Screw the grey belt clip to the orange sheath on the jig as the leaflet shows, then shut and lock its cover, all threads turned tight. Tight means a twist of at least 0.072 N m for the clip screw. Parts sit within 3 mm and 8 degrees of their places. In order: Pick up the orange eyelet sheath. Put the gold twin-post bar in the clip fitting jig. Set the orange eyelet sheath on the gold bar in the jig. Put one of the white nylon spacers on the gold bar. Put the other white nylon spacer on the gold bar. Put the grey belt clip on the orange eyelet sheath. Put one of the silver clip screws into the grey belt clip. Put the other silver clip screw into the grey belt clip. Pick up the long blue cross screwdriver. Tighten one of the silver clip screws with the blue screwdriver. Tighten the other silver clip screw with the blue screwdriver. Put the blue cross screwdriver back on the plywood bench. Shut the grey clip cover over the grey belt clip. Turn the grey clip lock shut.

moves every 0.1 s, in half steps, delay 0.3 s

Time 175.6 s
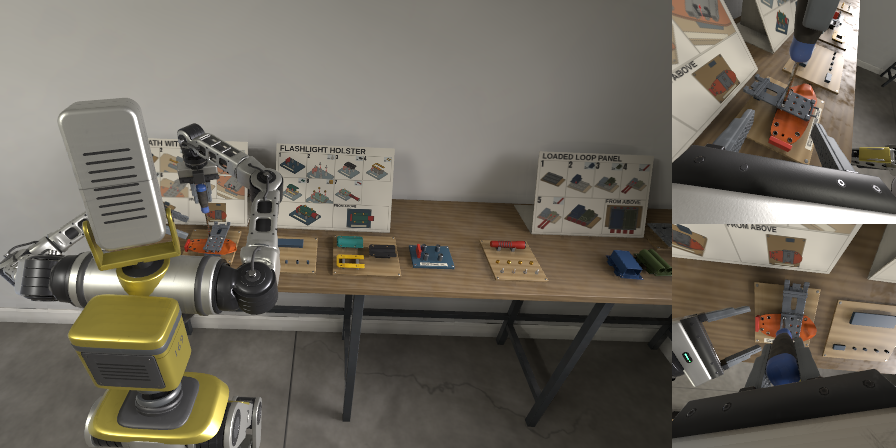C538 R405688517500600500591500542029e462649476 L389713513579557521526500403079e302700447

R501500502500386500500
R500500500500386500500
R500500500500386500500
R501498502500386500500
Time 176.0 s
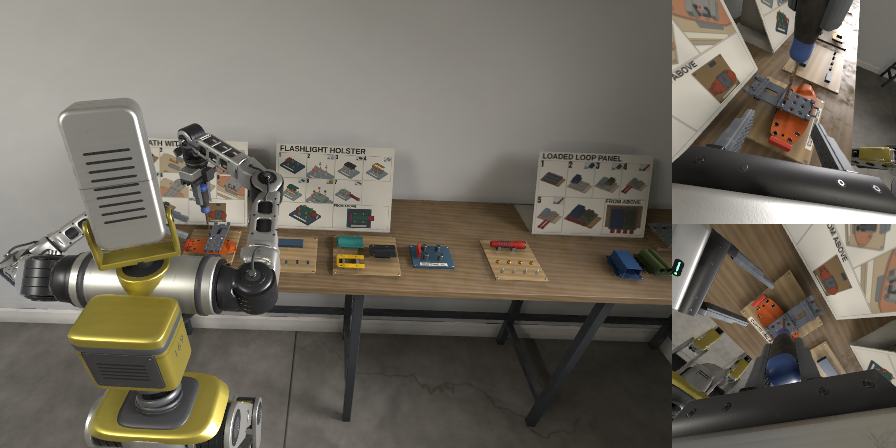C538 R405688517500600500530500595029e463649477 L389713513579557521526500403079e302700447

R501498502500386500500
R501500502500386500500
R498500501500386500500
R498500501500386500500
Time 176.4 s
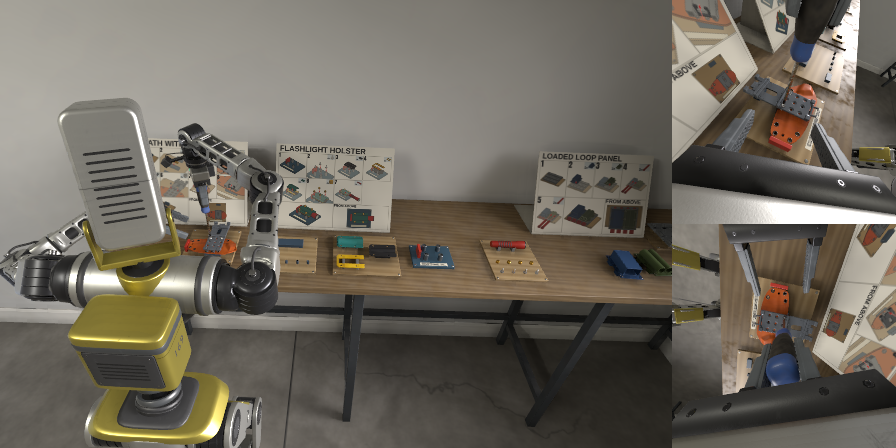C538 R405688517500600500449500586029e462650477 L389713513579557521526500403079e302700447

R498500501500394500500
R500504500500432500500
R500508500500474500500
R503510501
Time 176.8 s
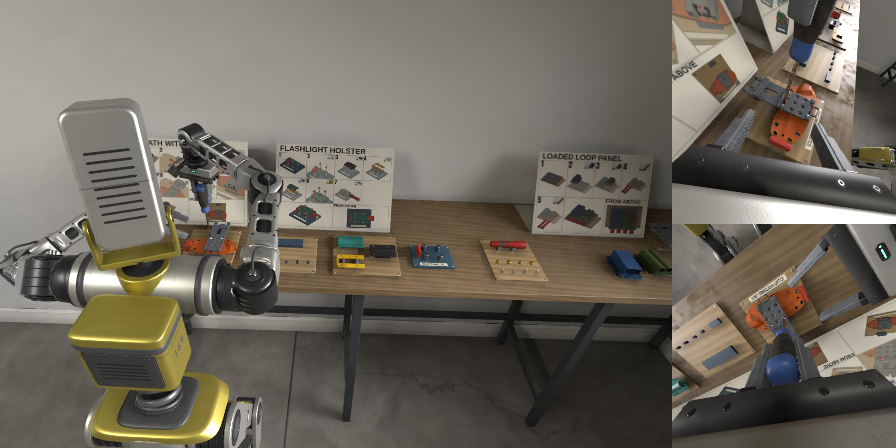C538 R405688518500600500402500520029e462651477 L389713513579557521526500403079e302700447

R500510500
hold
hold
hold
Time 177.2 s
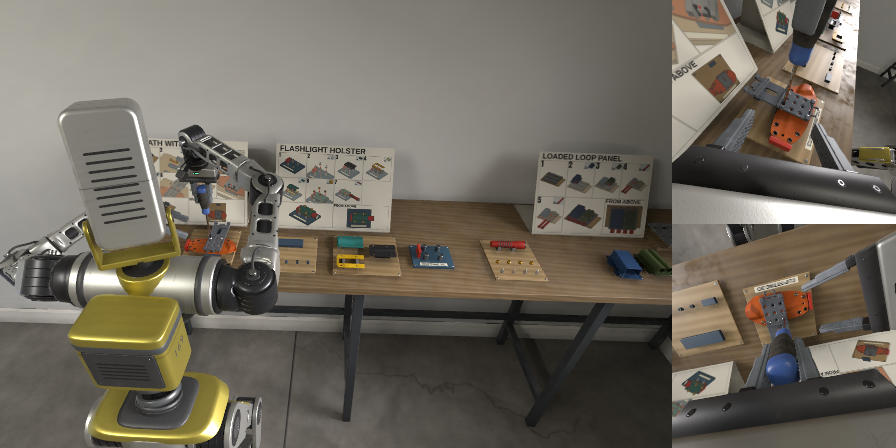C538 R405690518500600500400500500029e462652477 L389713513579557521526500403079e302700447

hold
R500506500500546500500
R500506500500594500500
R502506499500614500500
R502506499500616500500
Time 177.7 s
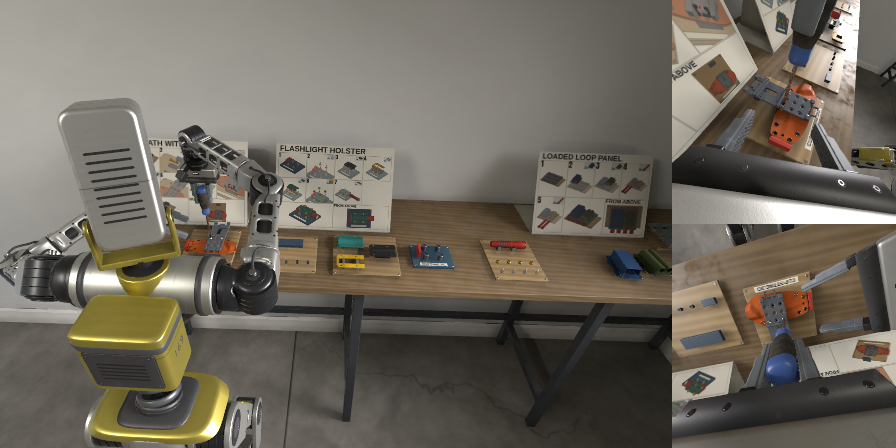C538 R405690518500600500400500500029e462652477 L389713513579557521526500403079e302700447

R500506500500616500500
R499506498500616500500
R499506498500616500500
R499506498500616500500
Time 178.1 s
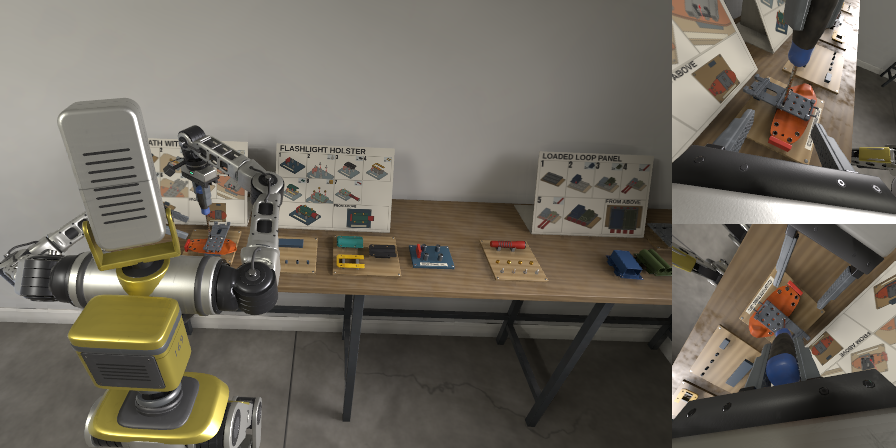C538 R405690517500600500426500567029e463651477 L389713513579557521526500403079e302700447

R499506498500616500500
R498506496500616500500
R498506501498616501500
R498506501498616501500
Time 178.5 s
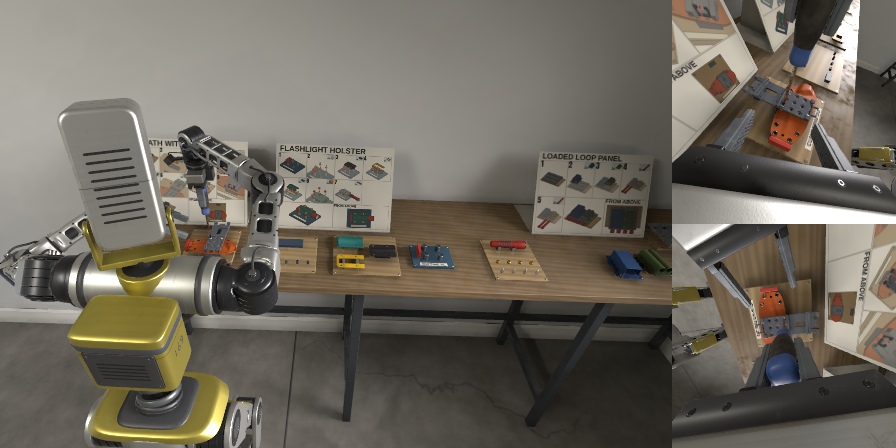C538 R405690517500600501511499599029e463650477 L389713513579557521526500403079e302700447

R498504501498616501500
R497504499500614500500
R496504500500616500500
R496504500500616500500
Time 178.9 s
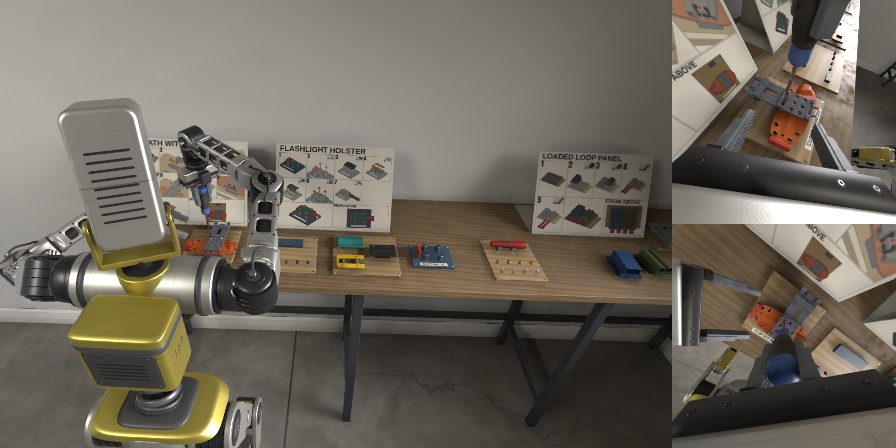C538 R405690517500600500581499559029e463650477 L389713513579557521526500403079e302700447

R499504498501616502500
R498504501501616502500
R499504503499616503500
R499504503499612503500
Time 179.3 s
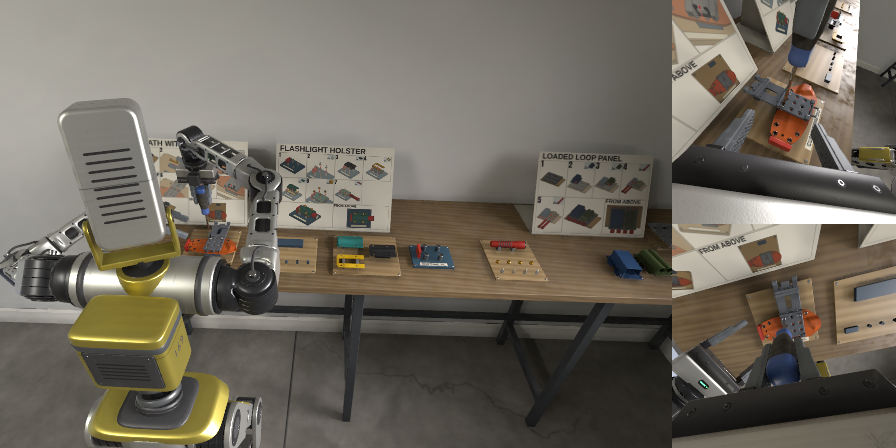C538 R404690517501600500598499479029e462648476 L389713513579557521526500403079e302700447

R498504501501594502500
R500504500501570502500
R496504502500540500500
hold
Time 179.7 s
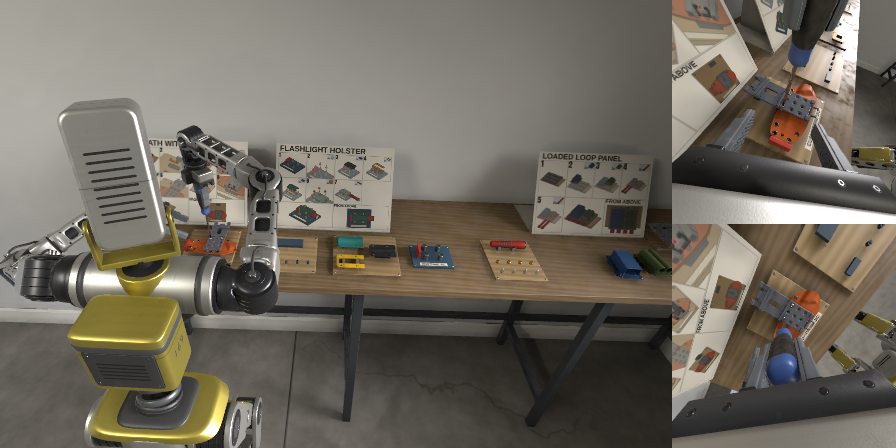C538 R405690517500600500553500415029e462648476 L389713513579557521526500403079e302700447

hold
hold
R498504501501548502500
R499504503501588502500
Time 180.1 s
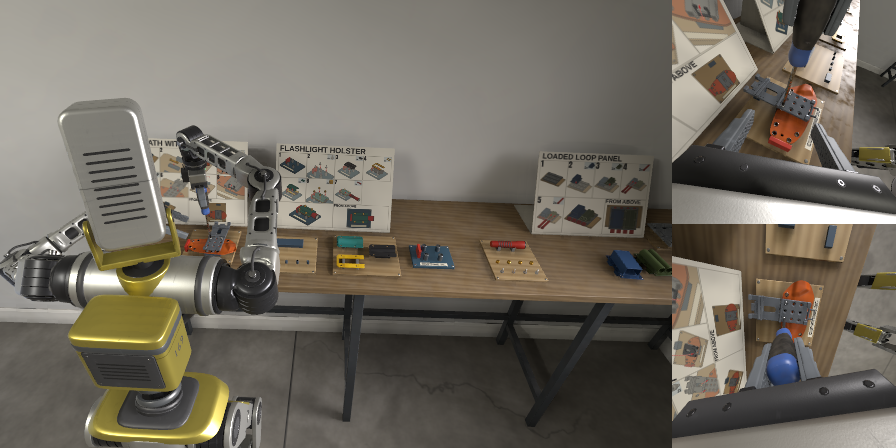C538 R404690517501600500532500405029e462647476 L389713513579557521526500403079e302700447

R498504501501570502500
hold
R500504500
R501504502499504503500
